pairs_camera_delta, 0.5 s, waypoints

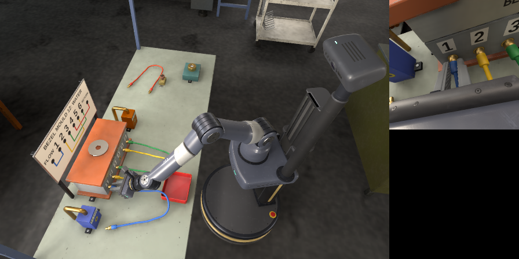R -373 267 1134, -85 22 48, 14 -78 61, 15. Base. Camera 1975, 4 -61 -79

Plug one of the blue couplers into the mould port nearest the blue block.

position x=+2 y=+1 z=+0 rotation rx=+0.1 ry=+0.0 rz=+0.0 grip=+17 | base forward=+0 left=+0 turn_left=+0.0
